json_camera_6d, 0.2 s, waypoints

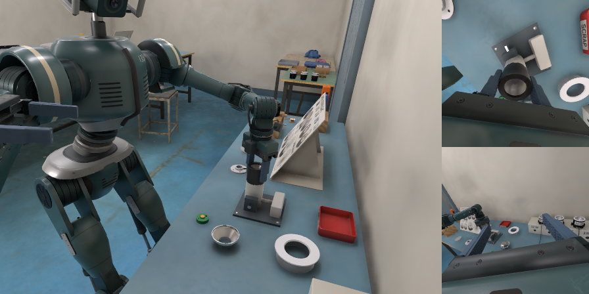R -248 -38 455, 98 5 18, 15 37 -92, 110. L 109 81 917, -5 91 42, 54 38 -75, 55. Base. Camera 566, 5 -91 -41
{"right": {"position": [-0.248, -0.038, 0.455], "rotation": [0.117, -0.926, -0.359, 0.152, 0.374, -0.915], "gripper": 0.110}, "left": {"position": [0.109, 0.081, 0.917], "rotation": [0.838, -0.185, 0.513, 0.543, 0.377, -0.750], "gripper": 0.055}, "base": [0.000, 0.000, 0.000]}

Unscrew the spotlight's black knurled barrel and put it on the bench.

{"right": {"position": [-0.249, -0.039, 0.455], "rotation": [0.116, -0.926, -0.358, 0.152, 0.373, -0.915], "gripper": 0.110}, "left": {"position": [0.109, 0.079, 0.916], "rotation": [0.469, -0.343, 0.814, 0.881, 0.241, -0.407], "gripper": 0.046}, "base": [0.000, 0.001, -0.001]}
